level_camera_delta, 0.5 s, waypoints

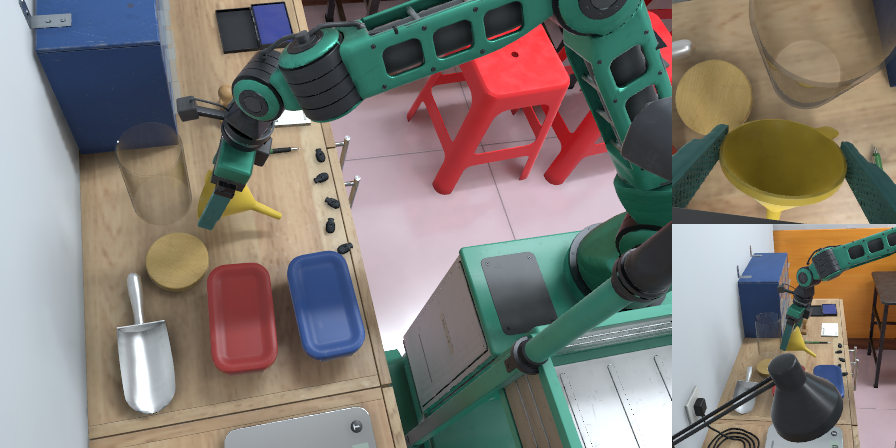R -92 904 505, -29 96 -3, 10 6 99, 110. Camera 997, 10 89 45, 99 -12 0

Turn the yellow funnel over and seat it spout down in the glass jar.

R511382499506501548497
